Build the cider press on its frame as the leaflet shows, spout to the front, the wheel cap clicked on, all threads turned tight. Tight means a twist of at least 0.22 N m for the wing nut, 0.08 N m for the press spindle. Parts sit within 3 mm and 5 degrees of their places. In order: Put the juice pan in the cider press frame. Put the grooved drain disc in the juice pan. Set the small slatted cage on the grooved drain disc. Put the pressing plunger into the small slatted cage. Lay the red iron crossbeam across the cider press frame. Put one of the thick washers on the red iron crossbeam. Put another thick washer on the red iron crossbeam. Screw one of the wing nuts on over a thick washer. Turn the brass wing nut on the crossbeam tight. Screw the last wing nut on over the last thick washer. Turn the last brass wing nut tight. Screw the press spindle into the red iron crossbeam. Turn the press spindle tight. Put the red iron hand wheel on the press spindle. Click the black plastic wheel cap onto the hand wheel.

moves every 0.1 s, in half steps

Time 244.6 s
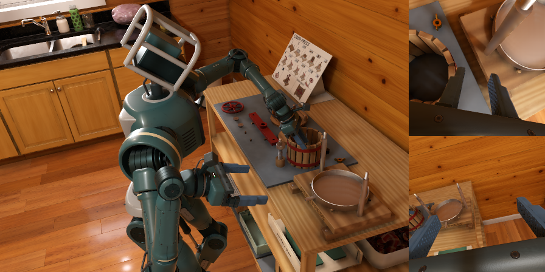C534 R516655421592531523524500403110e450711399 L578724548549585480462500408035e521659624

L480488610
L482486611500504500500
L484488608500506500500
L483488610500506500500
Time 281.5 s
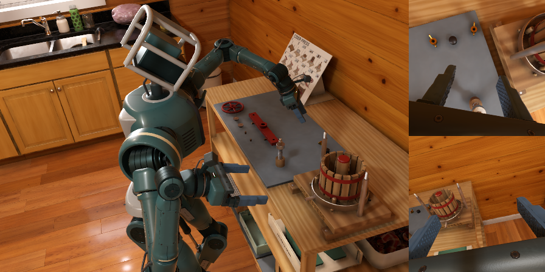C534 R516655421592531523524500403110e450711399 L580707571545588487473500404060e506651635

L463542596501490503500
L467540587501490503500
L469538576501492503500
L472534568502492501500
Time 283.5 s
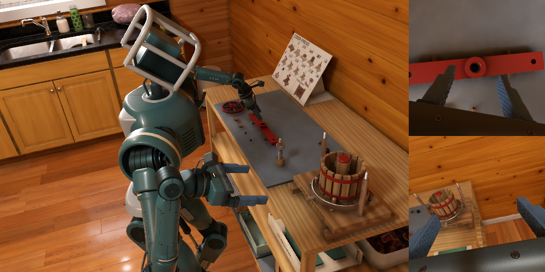C534 R516655421592531523524500403110e450711399 L546739636544590497495500400060e450671646

L523550499
L517550500e546480507
L510544500e542472507
L504538501502498501500e538478504
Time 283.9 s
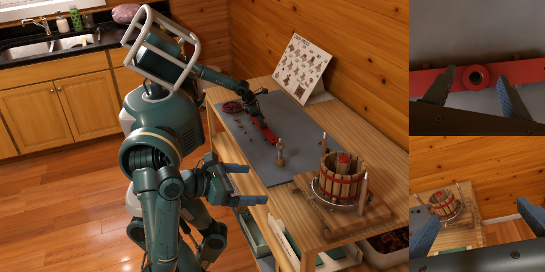C534 R516655421592531523524500403110e450711399 L550750636543590498495500400060e460667648

L502522501e520490502
L502506501500500500500e509492501
L500500500e500498500
L500500500500500500460
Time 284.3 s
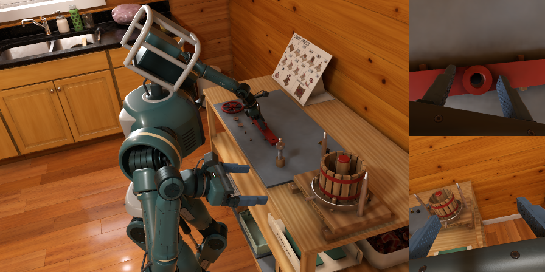C534 R516655421592531523524500403110e450710399 L550754636543590498495500400060e462665648

L500500500500500500460
L500500500500500500460
L500500500500500500460
L500500500500500500490
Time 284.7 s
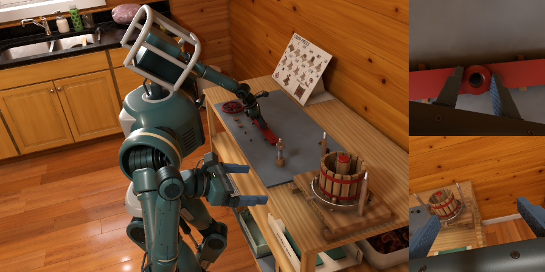C534 R516655421592531523524500403110e450711399 L550754636543590498495500400039e462666648

L500500500500500500490
L500500500500500500490
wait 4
L505478493
L511456481e499486502
L530432453e509486501
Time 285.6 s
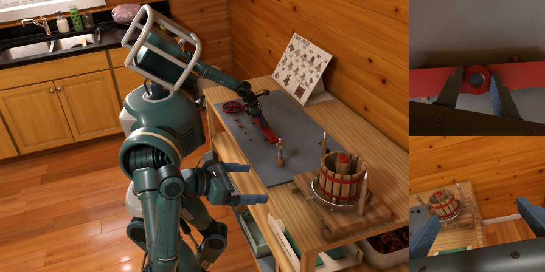C534 R516655421592531523524500403110e450711399 L551750634542591498495500400039e462665648

L537416428e520498499
L546414412
L543418409
L539426405
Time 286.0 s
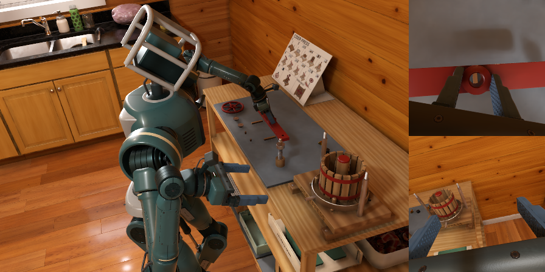C534 R516655421592531523524500403110e450710399 L560735616542591499496501400039e469663648

L535428403
L531432402499502497500
L528434403
L526436399
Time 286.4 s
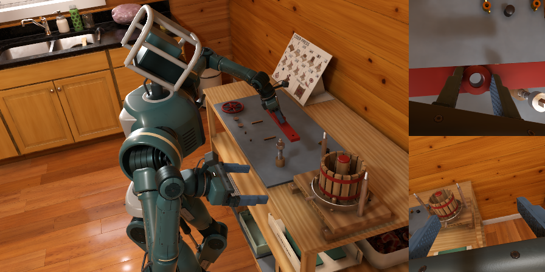C534 R516655421592531523524500403110e450710399 L566723596542591499496501400039e484661646

L524438398
Re502500501 L521440398e585468464
L521440398e583462457
L523442397e584464449
